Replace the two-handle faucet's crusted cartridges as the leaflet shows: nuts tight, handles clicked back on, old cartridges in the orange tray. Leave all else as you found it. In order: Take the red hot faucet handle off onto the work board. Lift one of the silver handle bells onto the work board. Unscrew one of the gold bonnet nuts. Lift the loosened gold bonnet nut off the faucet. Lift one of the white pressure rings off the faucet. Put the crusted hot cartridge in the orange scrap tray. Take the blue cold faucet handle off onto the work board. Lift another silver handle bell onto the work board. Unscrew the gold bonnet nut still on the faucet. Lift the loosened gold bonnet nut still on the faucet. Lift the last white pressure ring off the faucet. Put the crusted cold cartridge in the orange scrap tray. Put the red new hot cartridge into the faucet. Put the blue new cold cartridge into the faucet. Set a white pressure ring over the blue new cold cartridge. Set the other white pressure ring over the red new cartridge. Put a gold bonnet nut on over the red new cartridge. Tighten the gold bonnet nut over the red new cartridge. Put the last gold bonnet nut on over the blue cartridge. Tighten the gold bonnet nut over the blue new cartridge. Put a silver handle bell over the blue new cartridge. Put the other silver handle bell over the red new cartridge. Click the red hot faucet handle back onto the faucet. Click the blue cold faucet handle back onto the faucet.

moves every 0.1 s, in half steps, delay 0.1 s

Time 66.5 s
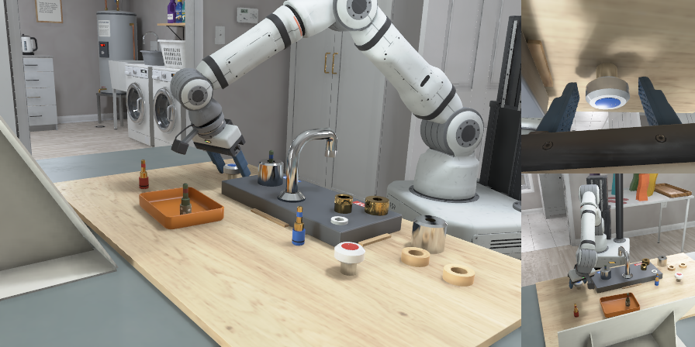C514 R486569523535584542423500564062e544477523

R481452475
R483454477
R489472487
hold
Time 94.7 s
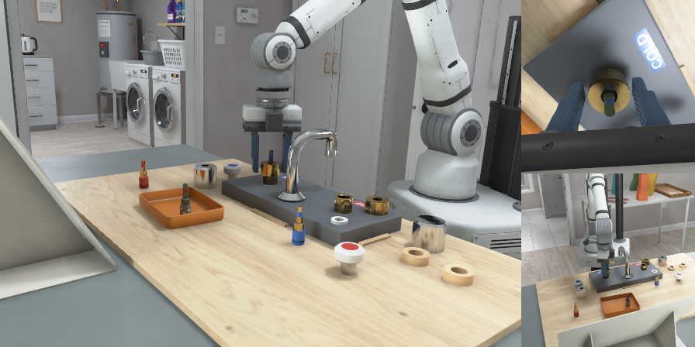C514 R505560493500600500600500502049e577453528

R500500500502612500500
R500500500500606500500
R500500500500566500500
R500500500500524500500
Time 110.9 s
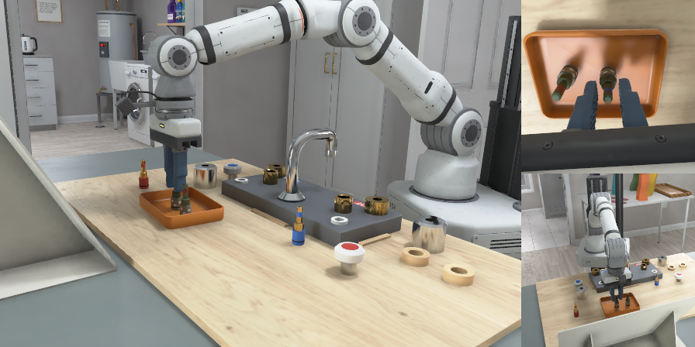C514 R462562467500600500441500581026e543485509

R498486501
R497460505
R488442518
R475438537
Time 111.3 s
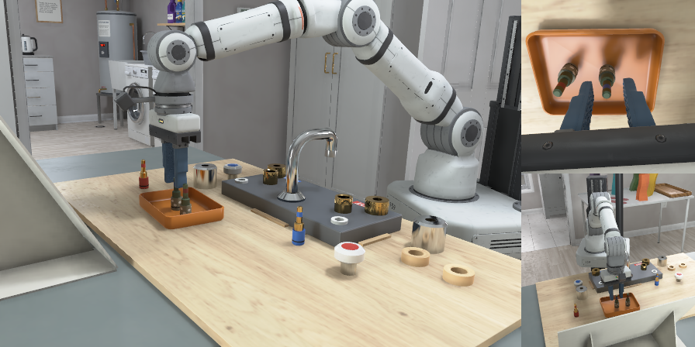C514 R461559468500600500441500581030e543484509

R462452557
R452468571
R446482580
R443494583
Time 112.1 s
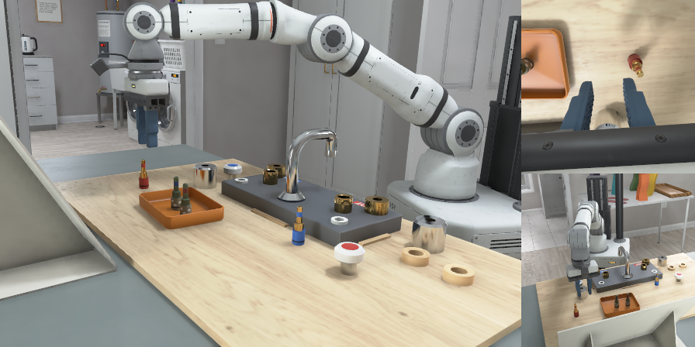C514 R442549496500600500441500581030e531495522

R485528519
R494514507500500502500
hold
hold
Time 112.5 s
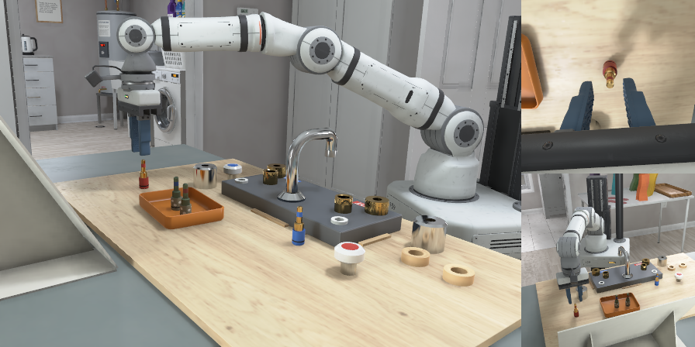C514 R438554502500600500441500581030e528499524

hold
R503518505
R506534508
R504542507
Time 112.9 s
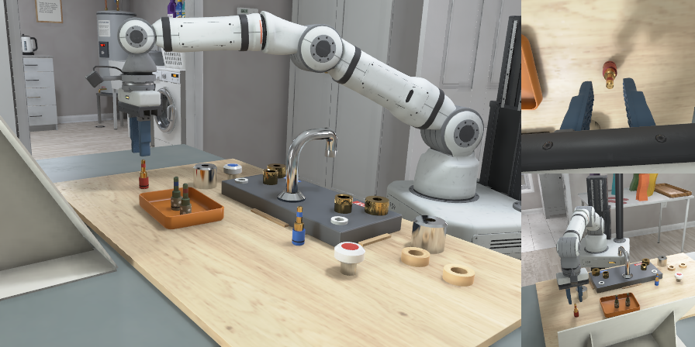C514 R438556502500600500441500581030e529498525

R501536502
R500524500
hold
hold
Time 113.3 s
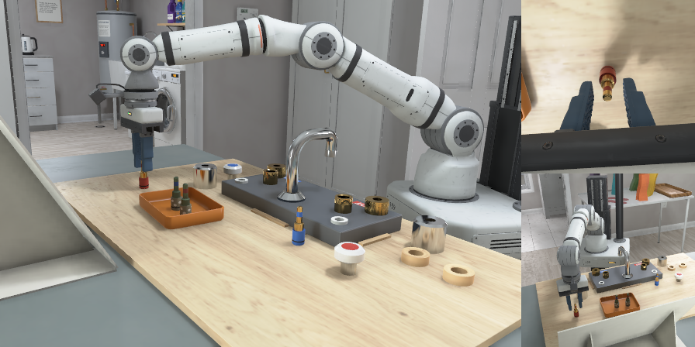C514 R438563503500600500441500581030e529497525

R500498500500500500470
hold
hold
hold
hold
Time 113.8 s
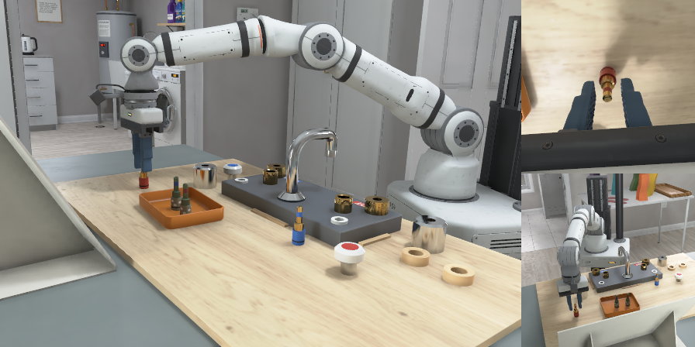C514 R438563503500600500441500581022e529497525

hold
hold
hold
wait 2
R508480494
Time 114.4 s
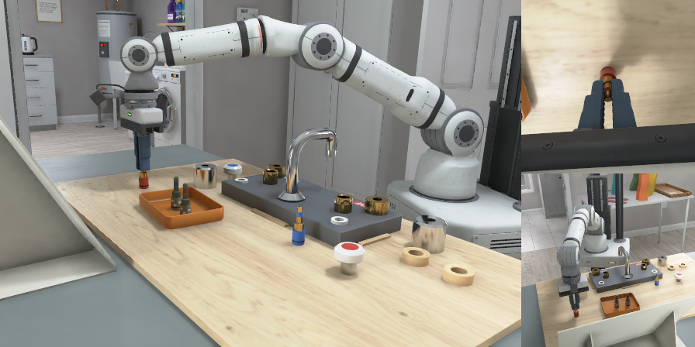C514 R438563503500600500441500581007e529497525

R519460482
R540452460
R559458442
R574464431
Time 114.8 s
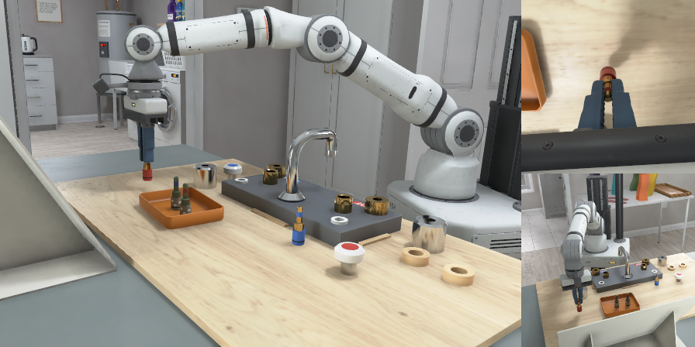C514 R442557499500600500441500581007e533492523

R581468429
R585474430
R586478432
R587480434
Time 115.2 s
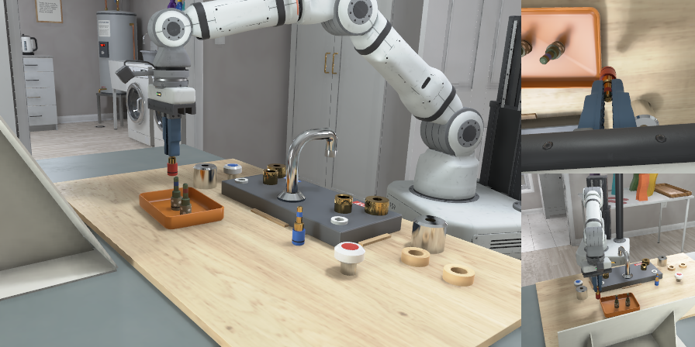C514 R459550484499600500441500581007e545478518

R591480437500500498500
R592480440
R595482445
R596482449
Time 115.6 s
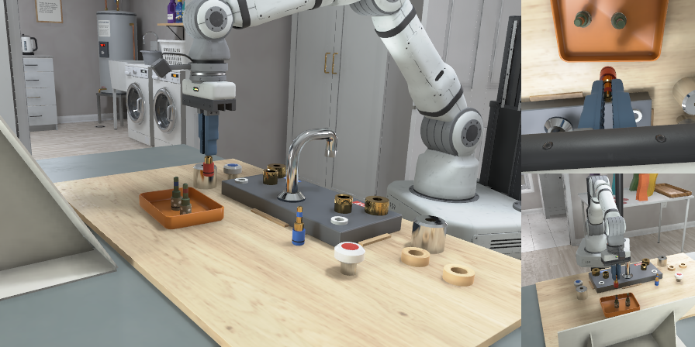C514 R478546470500600500441500581007e558468514

R600484452
R603486457
R604486461
R606488468
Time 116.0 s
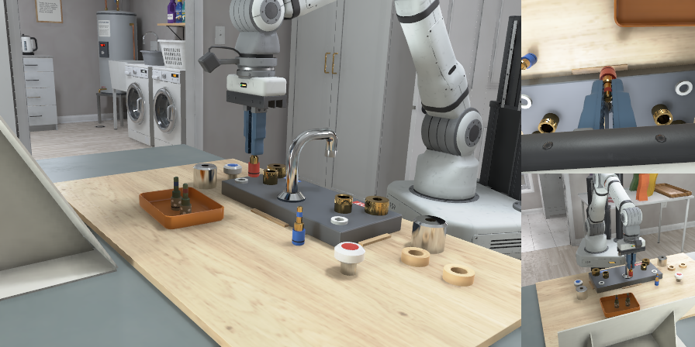C514 R499543459500600500441500581007e572459513

R607492474
R607496480
R604502486
R582514493
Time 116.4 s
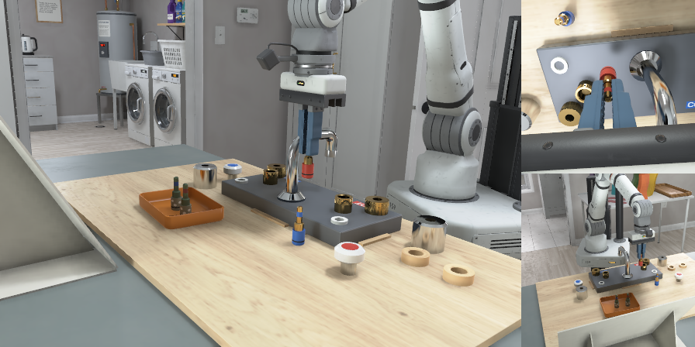C514 R522541453500600500441500581007e585453516

R556520499
R527516500
hold
hold
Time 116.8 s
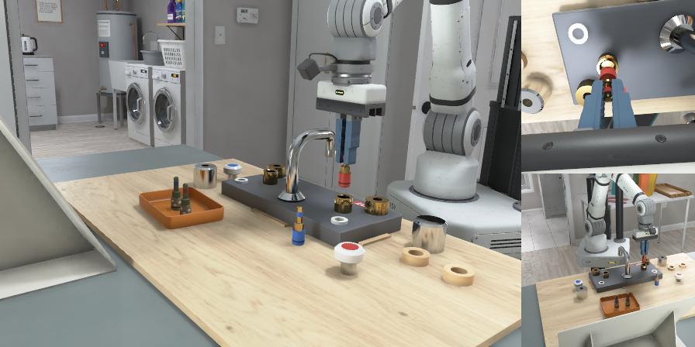C514 R535545452500600500441500581007e591450518

hold
R500516500
R498530500
R498534500
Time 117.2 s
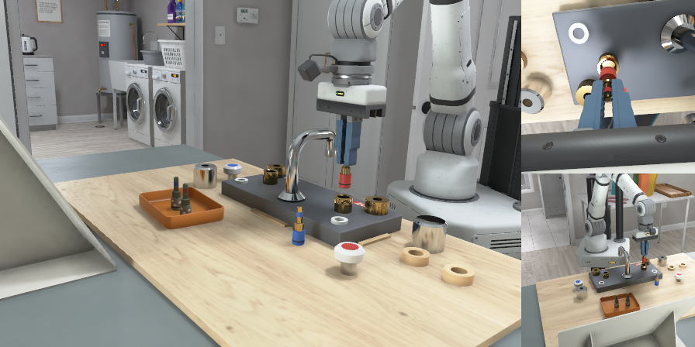C514 R535546452500600500441500581007e591450518

R500530500
R500526500
R500522500
R500512500
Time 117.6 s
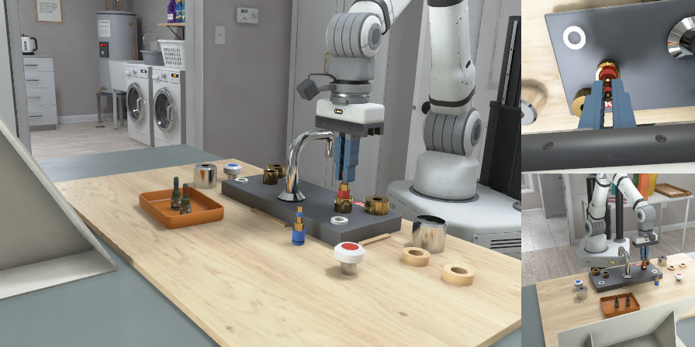C514 R535553452500600500441500580007e589452515

R500504500
hold
hold
R500502500500500500523
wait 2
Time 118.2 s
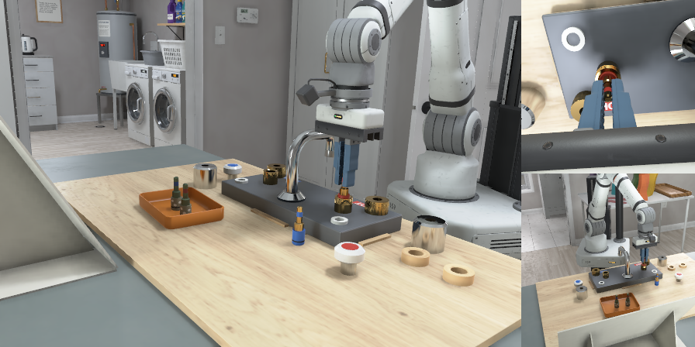C514 R535554452500600500441500580007e589452515

R500502500
hold
hold
R497490497
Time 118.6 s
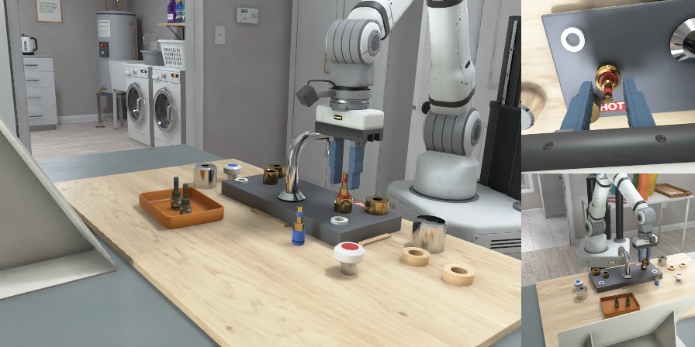C514 R535554452500600500441500580030e589452515

R490472491
R473466473
R450474449
R434492433
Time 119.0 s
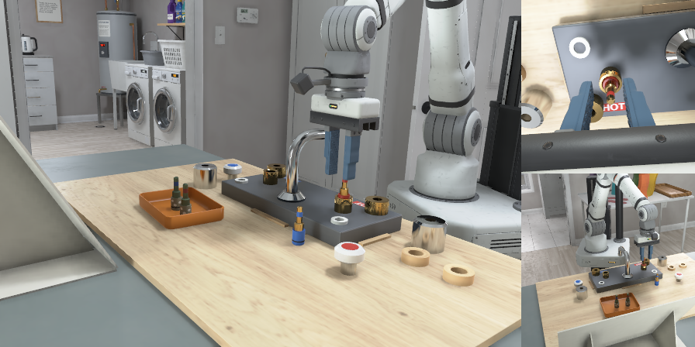C514 R531549448500600500441500580030e588452514

R426506429
R436518440
R455530456
R475528476500500502500
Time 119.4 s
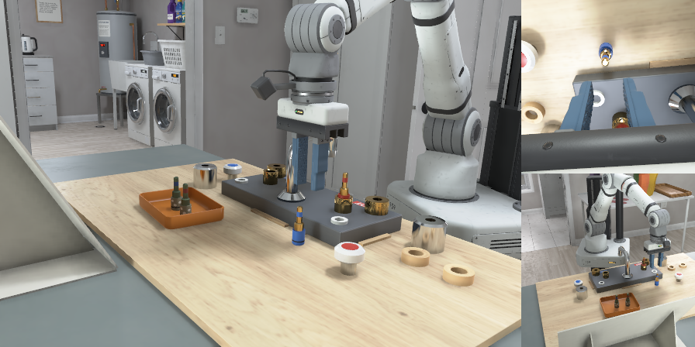C514 R517551434501600500441500580030e577462502

R490514491
hold
R502498500
hold
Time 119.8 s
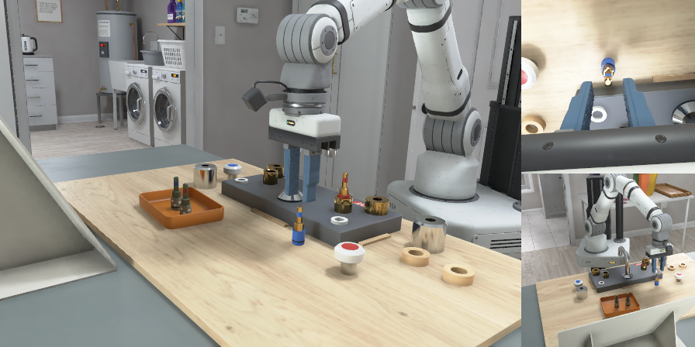C514 R515554433500600500441500580030e574466499

hold
R500518500
R500538502
R500544500
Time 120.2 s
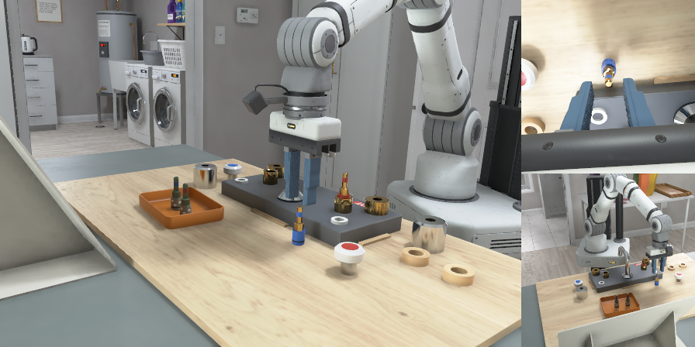C514 R515557432500600500441500580030e574466498

R500536500
R500522500
hold
hold
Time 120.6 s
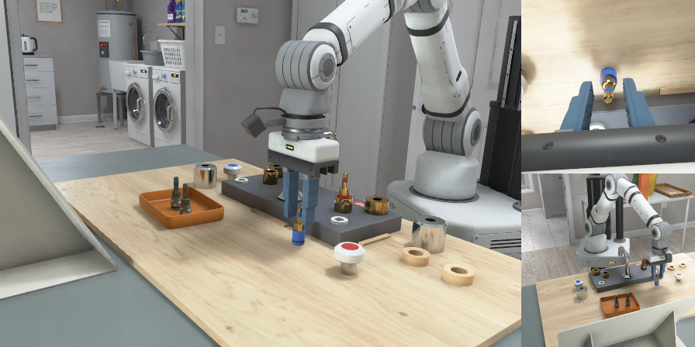C514 R515563432500600500441500580030e572468497

R502498500500500500470
hold
hold
hold
hold
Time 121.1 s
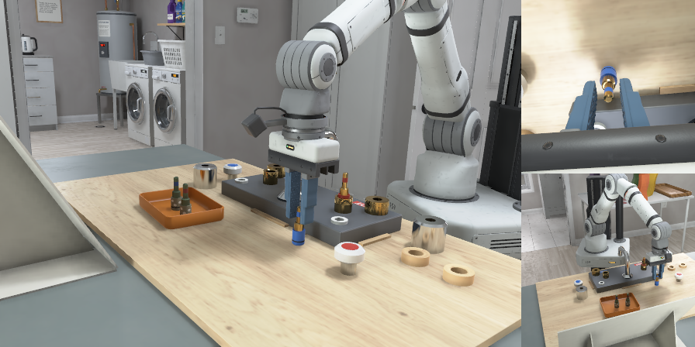C514 R515563432500600500441500580019e572468497

hold
hold
hold
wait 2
R494476507
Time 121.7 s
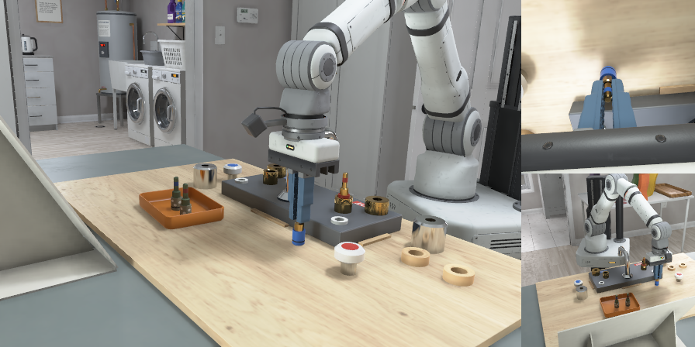C514 R515563432500600500441500580008e572468497

R487452520
R472442547
R461446571
R458454591
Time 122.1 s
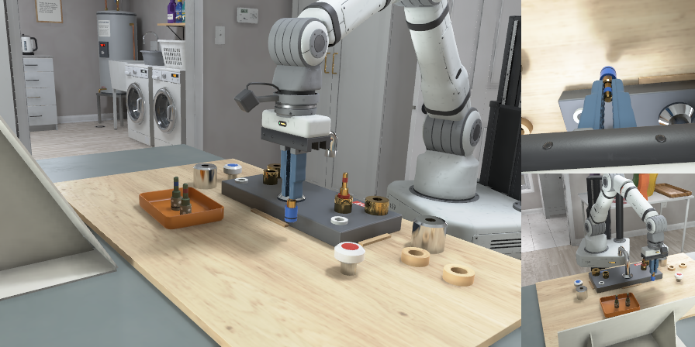C514 R511554439500600500441500580008e573465501

R462460598
R472466602
R481470606
R491472609
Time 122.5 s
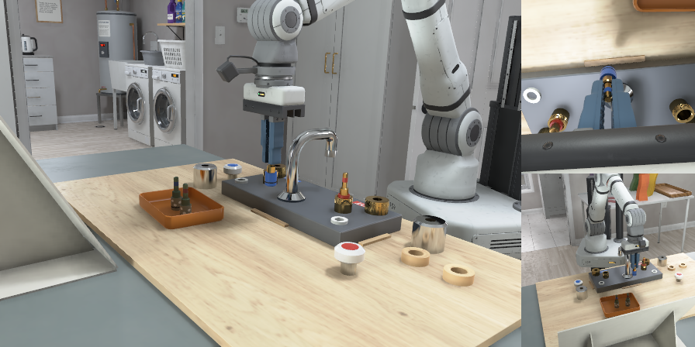C514 R504546461500600500441500580008e574458513

R497476608
R503484608
R509492603
R510508578
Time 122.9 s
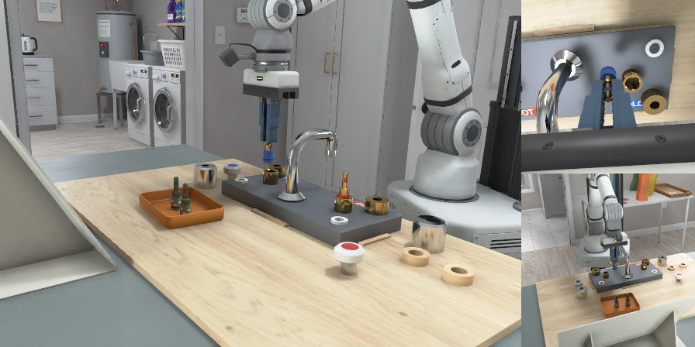C514 R503542484500600500441500580008e580452525

R507522549
R503518521
hold
hold
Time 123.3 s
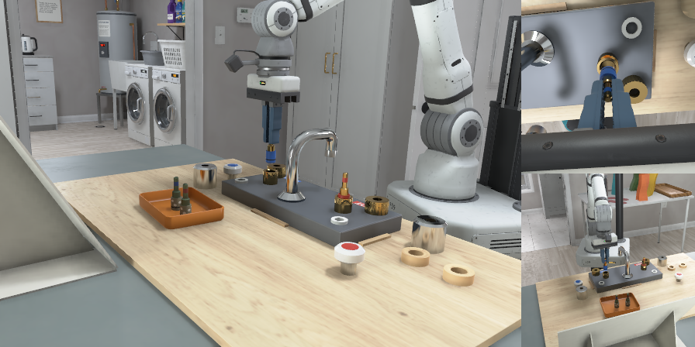C514 R505545493500600500441500580008e583450530

hold
R500516500
R500532498
R500536498
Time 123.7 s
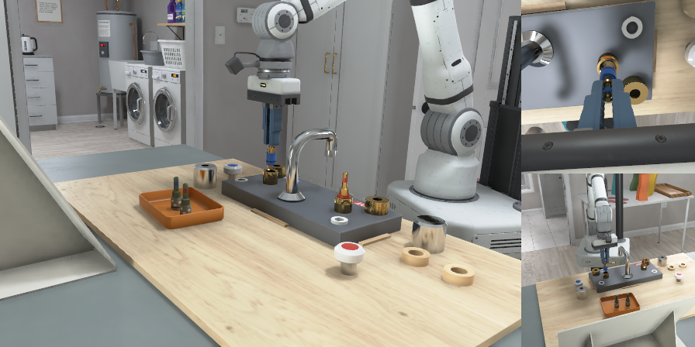C514 R505547493500600500441499580008e582450530

R500528500498500500500
R500524500
R500524500
R500514500
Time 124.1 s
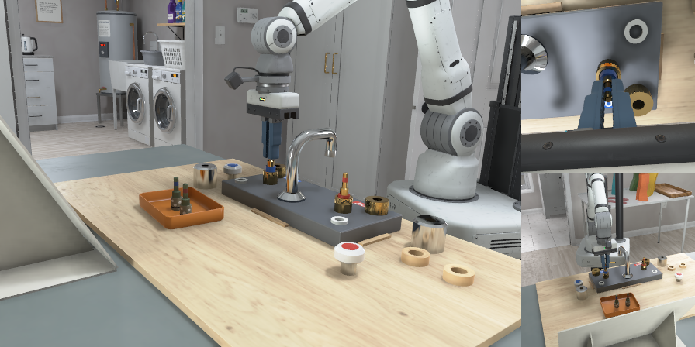C514 R505553493500600500441500580008e580451529

R500504500
hold
hold
R500502500500500500522
hold
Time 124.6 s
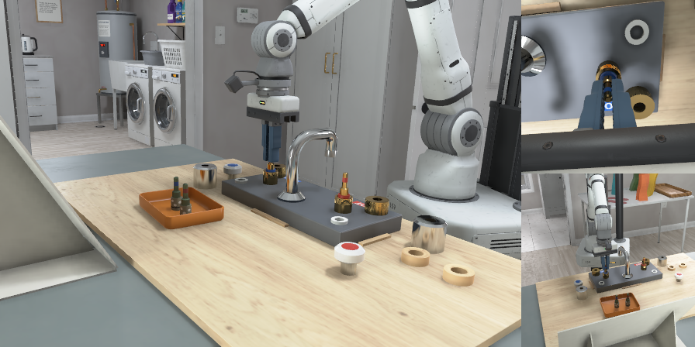C514 R505554493500600500441500580008e579451529

hold
hold
hold
hold
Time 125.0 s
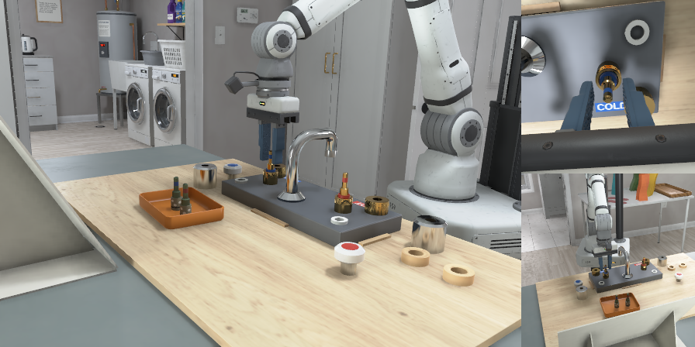C514 R505554493500600500441500580030e579452529

R498484500500500500513
R494458501
R481450502
R465462502
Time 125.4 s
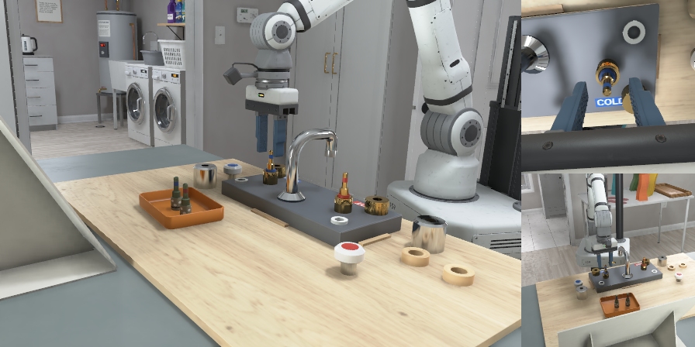C514 R504550493500600500441500580043e580451529

R448492502
R440522502
R450546503
R471554501
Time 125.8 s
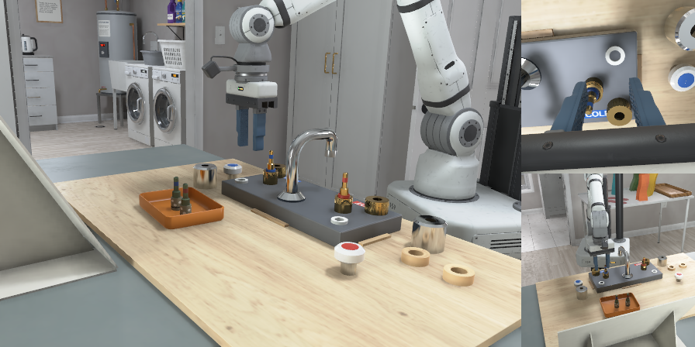C514 R493549494500600500441500580043e574454528

R490542500
R498520500
hold
hold
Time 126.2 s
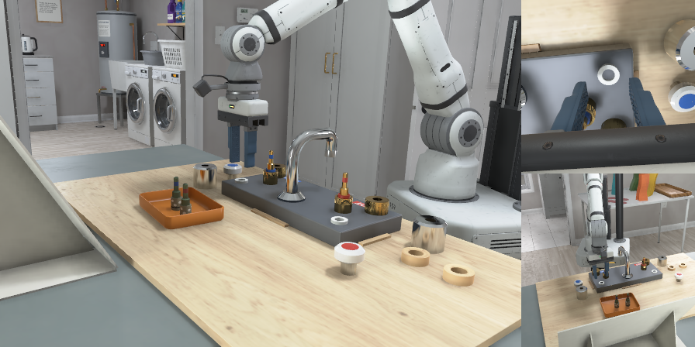C514 R490556494500600500441500580043e568457526

R500500500
hold
R500510500
R500528500
R498540500
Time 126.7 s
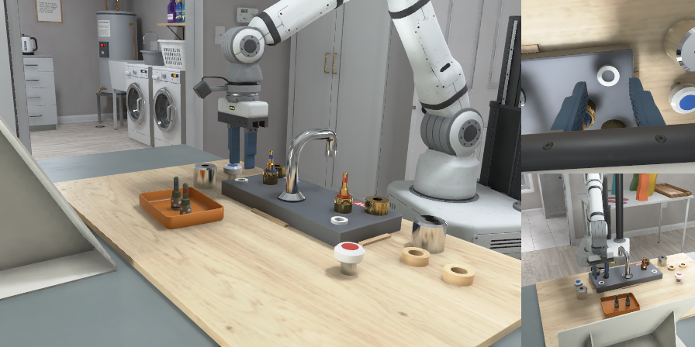C514 R490558494500600500441500580043e568457526

R498540500
R500530500
hold
hold
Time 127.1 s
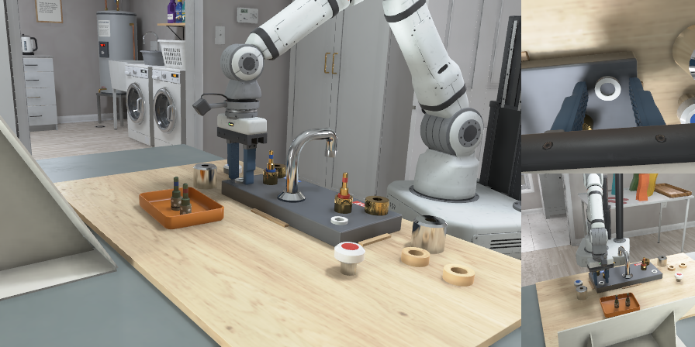C514 R490565494500600500441500580043e565460525

hold
R500500500500500500460
R500500500500500500460
R500500500500500500460
hold
R500500500500500500467
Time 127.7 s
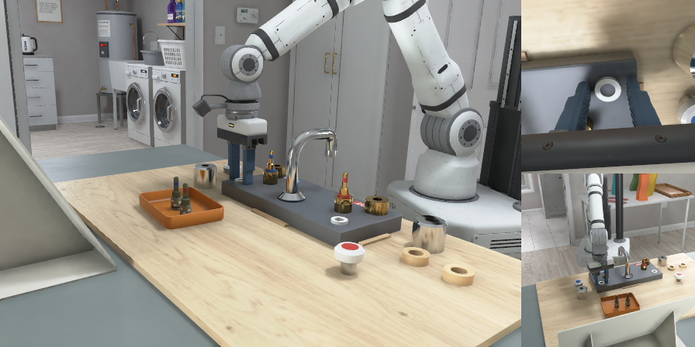C514 R490566494500600500441500580033e564460525

hold
hold
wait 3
R502468500
R504434501
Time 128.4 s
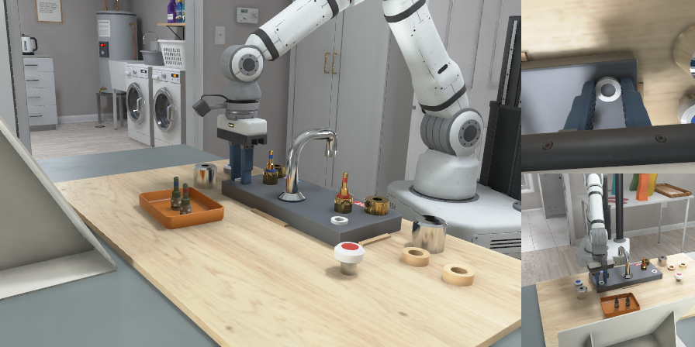C514 R490566494500600500441500580026e564460525

R515410499
R527408498
R546430498
R560460500
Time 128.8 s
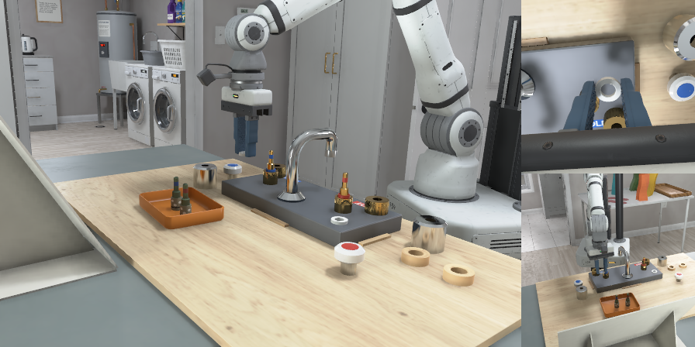C514 R493549493500600500441500580026e573455528

R554492498
R541510499
R523512499
hold
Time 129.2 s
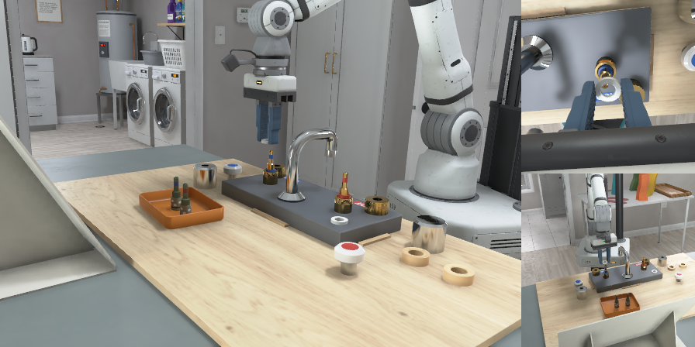C514 R504545493500600500441500580026e582450530

R500500500
hold
R500502500
R500518500
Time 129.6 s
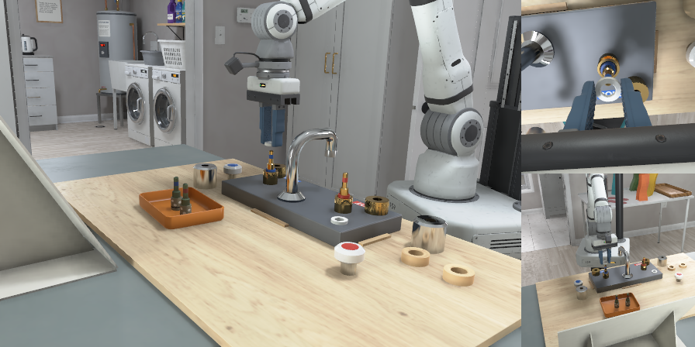C514 R505546493500600500441500580026e582450530

R498538500
R498544500
R498540500
R500534500
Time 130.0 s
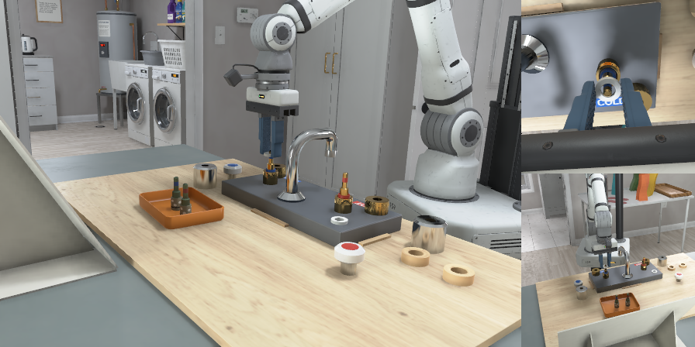C514 R504552493500600500441500580026e580451529

R500530500
R500518500
R500506500
hold
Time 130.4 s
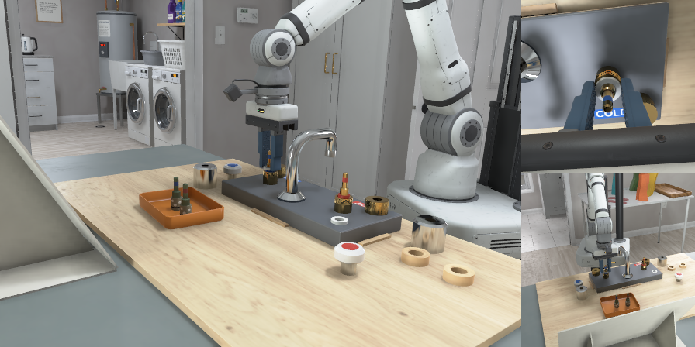C514 R504558493500600500441500580026e577452528

hold
R500502500500500500517
hold
hold
hold
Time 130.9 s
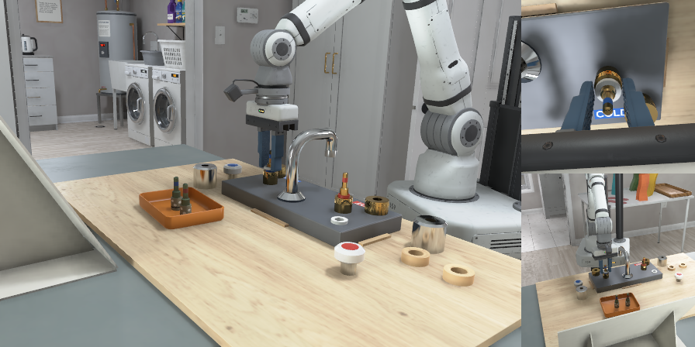C514 R504558493500600500441500580034e577452528

hold
hold
R499486498
R496464489
